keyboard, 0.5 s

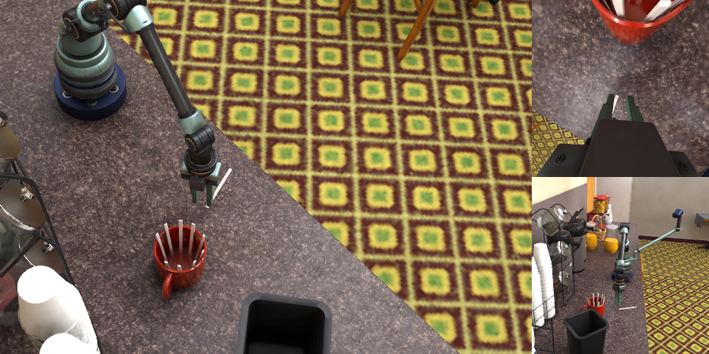R -23 1395 781, 3 100 -4, -97 4 23, 22. Camera 1446, 7 85 52, 100 -9 0

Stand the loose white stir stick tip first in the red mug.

> d6 f21 w1 i2 e10 j2
